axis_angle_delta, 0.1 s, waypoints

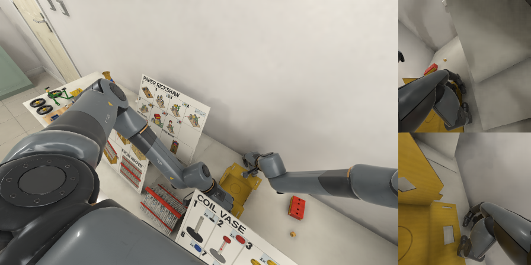R 576 17 1, 2 -13 -99, 78 62 -7, 9, tips 17 29 108, 26 64 109, 6 44 75, -13 40 67. L 340 67 -2, 0 1 -100, -6 100 1, 8, tips 18 -29 107, 26 -64 108, 6 -44 75, -13 -40 66. Base. Head 29 49. Camera 119 38 707, 58 32 -75, 48 -88 0

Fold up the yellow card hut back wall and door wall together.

right position: 0.0 0.1 -0.2; rotation: 0.89 0.22 0.41 0.6; gripper: 1.0; thumb: 0.0 0.0 0.0; index: 0.0 0.1 0.1; middle: 0.0 0.0 0.0; ring: 0.0 0.0 0.0
left position: 0.0 0.0 -0.4; rotation: 0.45 -0.26 0.85 0.2; gripper: 0.3; thumb: 0.0 -0.5 -0.2; index: 0.0 0.5 -0.2; middle: 0.0 0.0 -0.3; ring: 0.0 0.0 -0.3
base: 0.0 0.0 0.0
head: -1.1 0.0
